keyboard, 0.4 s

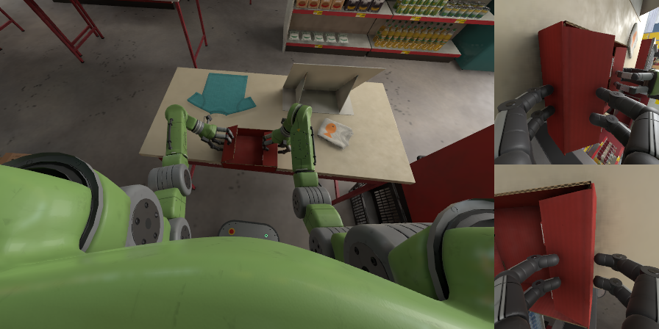R 128 712 418, -25 97 2, 96 25 -8, 46, tips 18 -31 131, 18 31 131, -18 31 131, -18 -31 130. L -95 689 435, 72 69 -6, 69 -73 -5, 62, tips 19 35 139, 18 -43 146, -18 -43 146, -18 26 129. Base. Camera 762, 0 91 42, 100 0 0

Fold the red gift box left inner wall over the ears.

L> d4 f11 i1 j14 x10 thumb 0 -3 -5 index 0 2 0 middle 0 3 0 ring 0 -2 0
